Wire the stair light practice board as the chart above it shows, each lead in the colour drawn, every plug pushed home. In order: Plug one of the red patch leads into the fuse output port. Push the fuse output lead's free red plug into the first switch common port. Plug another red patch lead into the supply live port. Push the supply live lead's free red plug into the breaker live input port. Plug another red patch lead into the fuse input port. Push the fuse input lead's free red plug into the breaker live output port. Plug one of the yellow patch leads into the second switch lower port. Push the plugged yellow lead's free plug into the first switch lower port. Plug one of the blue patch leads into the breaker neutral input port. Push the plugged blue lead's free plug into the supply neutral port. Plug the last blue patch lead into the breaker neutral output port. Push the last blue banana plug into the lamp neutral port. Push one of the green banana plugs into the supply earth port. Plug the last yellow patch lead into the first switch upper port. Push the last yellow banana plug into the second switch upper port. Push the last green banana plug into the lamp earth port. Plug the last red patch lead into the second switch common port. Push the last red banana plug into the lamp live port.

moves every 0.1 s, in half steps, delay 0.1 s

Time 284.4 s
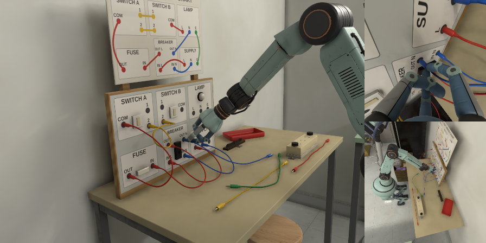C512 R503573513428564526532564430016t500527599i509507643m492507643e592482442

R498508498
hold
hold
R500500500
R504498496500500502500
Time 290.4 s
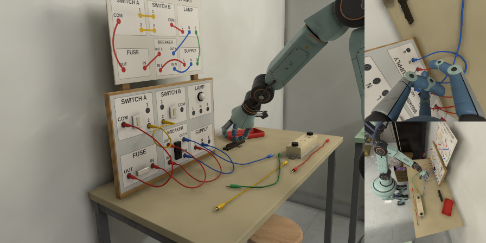C512 R543573516468575558474551418026t500528602i515509647m485508647e606474425

hold
hold
hold
R514506505498504498500
R531512509496512496500
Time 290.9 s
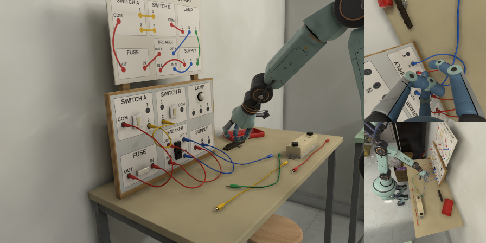C512 R545573517471576558472551419026t500528602i515509647m485508647e606474425

R543518514493522491500
R550520517491532485500
R554522518492538481500
R554522518492544477500
R552522518497546476500
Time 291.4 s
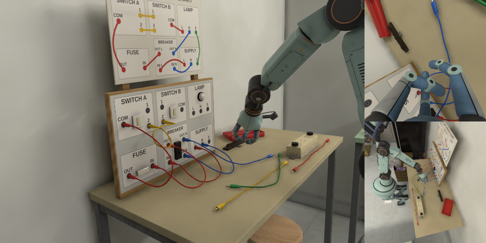C512 R558579521497582557457550425026t500528602i515509647m485508647e603475428

R548524517500544476500
R548528517503544474500
R547532517505542470500
R537538512507534473500
R525542509505528474500
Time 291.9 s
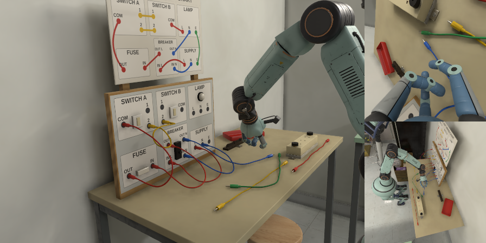C512 R573586525539577551445564446026t500528602i515509647m485508647e593481440

R512540505502516482500
R504534502499506490500
R502518498498502496500
hold
R500500500500500500500
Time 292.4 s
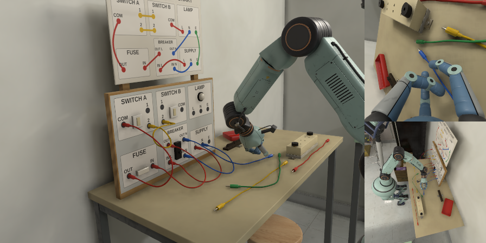C512 R576594526552571547447571453026t500528602i515509647m485508647e584489450

hold
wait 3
R509506509500506500500
R520514520500512500500
R526516525500514500500
R526516523500514500500
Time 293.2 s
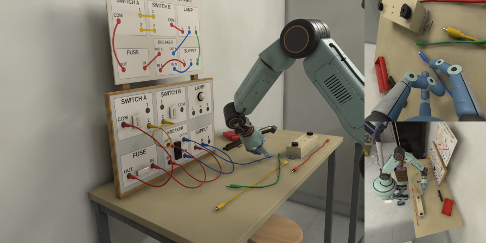C512 R578595528555571545445571455026t500528602i515509647m485508647e583490452

R517520512
R508524505
R502524502
R500520502
R500516500500500500500i500504501m500503501
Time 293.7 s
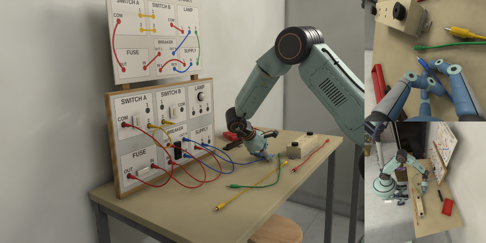C512 R582601531557571541443571458024t500528602i515506646m485506646e582494457

Ri500509502m499508503
Ri501515503m498514504
Ri503517504m498516504
Rt500500499i489507500m511506500
Rt500500498i482498491m517497491
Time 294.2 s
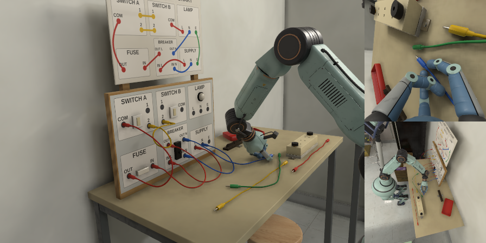C512 R581601531557571542443571459023t500528602i515504646m486505645e581494457

hold
Ri492500495m508499495
Rt500500501i494504499m507502498
Ri495505500m507503498
Rt500500502i496505500
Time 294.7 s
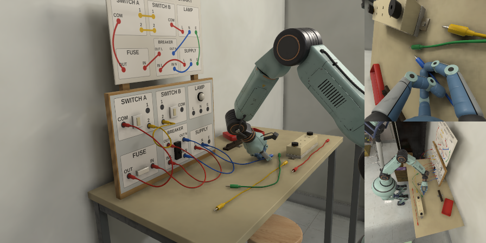C512 R581602531557571541443571459013t500528600i508501642m492501642e581494457

hold
hold
hold
Rt500499497i486496491m514496491
Ri485496491
Rt500500499
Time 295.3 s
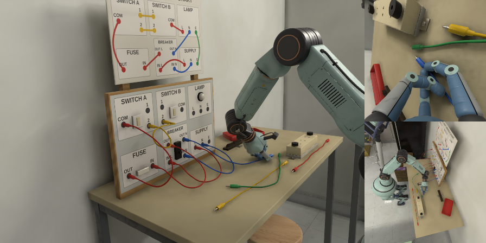C512 R581602531557571541443571459013t500528602i508501642m492501642e581494457

Ri486498493m513498493
Ri487499493
Rt500500501
hold
hold
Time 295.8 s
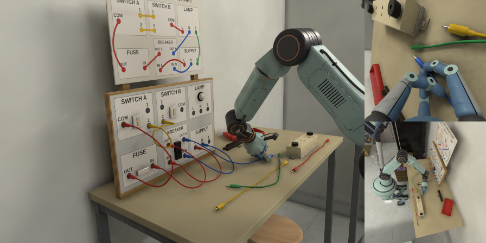C512 R582602531557571541443571458013t500528601i508499641m492500641e581495458

hold
hold
R500482500504498502500
R498462500507492507500
R490448497507478511500
R479442494509464513500
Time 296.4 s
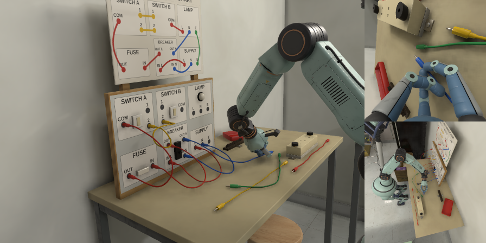C512 R581597531553571546442570458013t500528601i507499641m493500641e583491454

R467440493510454515500
R461446492509450515500
R456450493509446513500
R456452493507444513500
R454452493507444513500
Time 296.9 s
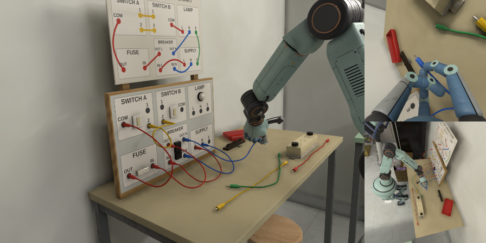C512 R570582530516571568457567440012t500528602i507499641m493500641e596479438

R452454493507446511500
R452456495505446509500
R450456495504444504500
R448452497504442502500
R448452499504444500500
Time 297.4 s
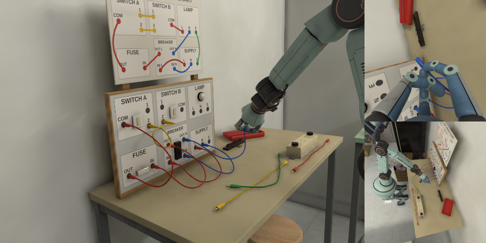C512 R555570528474568568487568428013t500528601i507499641m493500641e605474426

R446452498504444498500
R444450496503444494500
R440450498503444492500
R438450502503446490500
R443460506505454492500
